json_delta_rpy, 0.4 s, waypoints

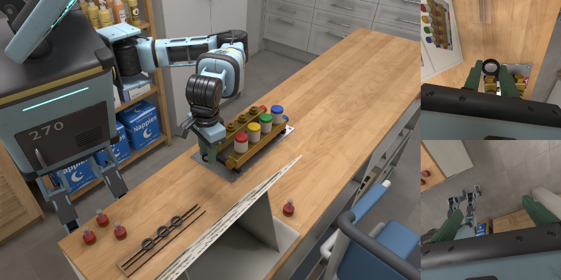R 307 -394 345, 0 0 -100, 0 -100 0, 110. L 446 275 145, 0 0 -100, -100 5 0, 31. Base. Camera 989 -93 763, -62 43 -65, 59 80 -3

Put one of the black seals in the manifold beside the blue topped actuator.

{"right": {"position": {"x": 0.0, "y": 0.1, "z": 0.0}}, "left": {"position": {"x": -64.6, "y": 133.3, "z": 11.7}, "rotation": {"roll": 0.1, "pitch": 0.1, "yaw": -0.5}, "grip": 0.00}, "base": {"forward": -0.1, "left": 0.0, "turn_left": 0.0}}
